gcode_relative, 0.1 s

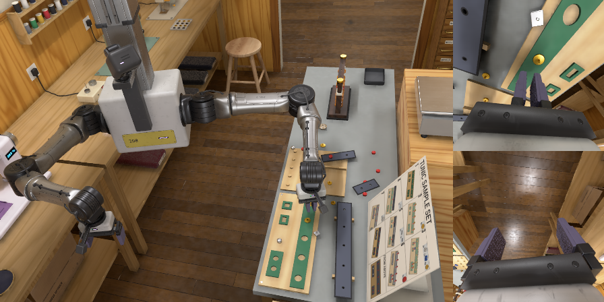R 576 -72 237, 0 0 -100, 0 -100 0, 94. L 373 597 67, 0 0 -100, 7 -100 0, 11. Base. Camera 1348 426 1243, -74 -8 -66, 1 99 -12

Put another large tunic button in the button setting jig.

T2 G91 G1 X-21.4 Y8.0 Z-0.2
